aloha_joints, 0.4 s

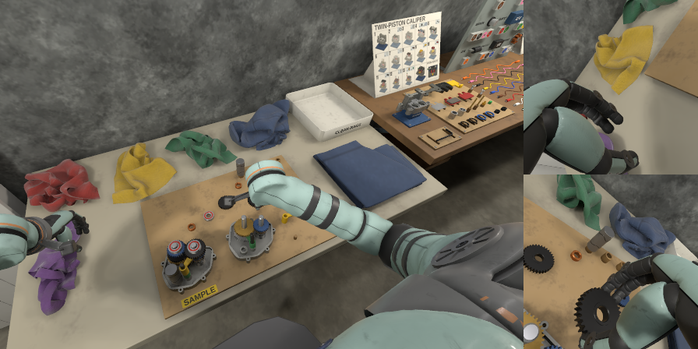R joints 17 33 -28 117 43 -116 100, 433 -234 136, 0 0 -100, 91 -42 0, 43, tips 13 11 104, 21 66 105, 5 66 105. L joints 66 58 -82 104 57 -55 78, 508 178 160, 0 0 -100, -96 28 0, 30, tips 13 -18 105, 20 -60 106, 6 -60 105. Torso joints 359. Base. Camera 77 -39 688, 57 -33 -75, -49 -87 1
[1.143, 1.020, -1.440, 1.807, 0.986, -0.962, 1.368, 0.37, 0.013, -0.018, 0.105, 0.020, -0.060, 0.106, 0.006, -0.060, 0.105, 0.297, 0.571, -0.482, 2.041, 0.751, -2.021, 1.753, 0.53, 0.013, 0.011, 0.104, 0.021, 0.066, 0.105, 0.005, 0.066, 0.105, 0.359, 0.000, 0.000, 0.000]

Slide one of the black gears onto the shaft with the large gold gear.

[1.144, 1.020, -1.440, 1.808, 0.986, -0.963, 1.369, 0.37, 0.013, -0.018, 0.105, 0.020, -0.060, 0.106, 0.006, -0.061, 0.105, 0.317, 0.479, -0.507, 2.085, 0.773, -2.186, 1.836, 0.35, 0.014, 0.024, 0.102, 0.020, 0.060, 0.104, 0.005, 0.060, 0.104, 0.359, 0.000, 0.000, 0.000]
